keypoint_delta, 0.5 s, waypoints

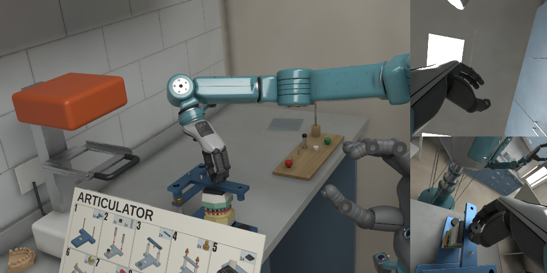R -32 534 1035, 1 100 0, 49 0 -87, 22, tips 14 28 124, 23 65 125, 6 64 125. L 128 257 472, -85 -52 0, -52 84 -13, 36, tips 15 -21 124, 24 -72 126, 6 -72 125. Base. Camera 1600, -4 38 92, 99 11 0

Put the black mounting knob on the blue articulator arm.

R501503501517500489481500509t501509498i499493498m500497499 L500500500498504499502496501t500500500m500499499 B500500500
